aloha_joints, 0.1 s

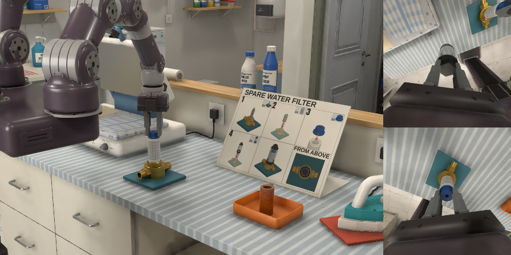R joints -32 47 30 60 0 42 169, 475 68 167, 0 0 -100, 68 -73 0, 28. L joints 19 11 20 107 0 42 133, 394 304 335, 0 0 -100, -46 -89 0, 32. Torso joints 919. Base. Camera -488 -1241 641, 63 73 -27, 76 -65 0
[0.337, 0.195, 0.348, 1.861, 0.008, 0.734, 2.321, 0.34, -0.554, 0.828, 0.532, 1.045, 0.000, 0.739, 2.943, 0.30, 0.919, 0.000, 0.000, 0.000]

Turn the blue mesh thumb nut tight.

[0.338, 0.195, 0.348, 1.861, 0.008, 0.735, 2.320, 0.00, -0.555, 0.826, 0.534, 1.047, 0.004, 0.730, 2.933, 0.46, 0.919, 0.000, 0.000, 0.000]
